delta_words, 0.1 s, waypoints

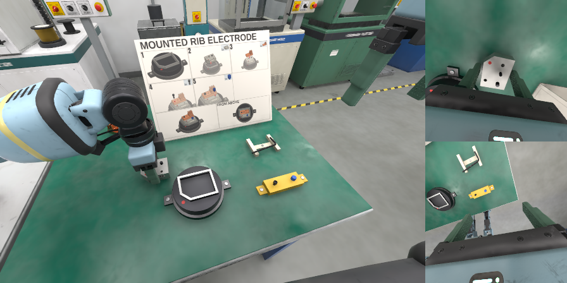R 268 127 224, 0 100 0, 99 0 15, 110. L -159 371 253, 0 100 0, -26 0 96, 65. Base. Head -8 46. Camera 392, 0 72 69, 100 0 0

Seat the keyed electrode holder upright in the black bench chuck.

R right 0 tipaway 0 L right 0 ccw 1 close 21 B500500500 E503500
